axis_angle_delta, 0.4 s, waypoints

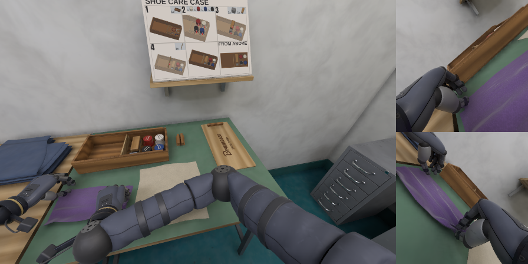R 449 202 823, 38 0 -93, 90 24 37, 0, tips 14 31 124, 19 46 124, 5 46 125, -12 47 122, -28 49 109. L 551 393 820, 48 -15 -86, -82 26 -51, 9, tips 16 -36 124, 21 -61 126, 4 -60 126, -13 -61 122, -27 -63 109. Base. Head -11 37. Camera 135 -18 1324, 78 -16 -60, -20 -98 0

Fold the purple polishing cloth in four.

right position: 0.1 0.1 0.0; gripper: 0.0; thumb: 0.1 0.7 -0.2; index: 0.2 0.4 0.0; middle: -0.1 0.6 0.0; ring: -0.1 0.9 0.0; little: -0.1 0.7 0.0
left position: -1.0 0.9 0.7; rotation: -0.02 0.98 -0.20 0.4; gripper: 2.7; thumb: -0.2 1.8 0.2; index: 0.0 -0.2 0.0; middle: 0.0 -0.2 0.0; ring: 0.0 -0.2 0.0; little: 0.0 -0.2 0.0
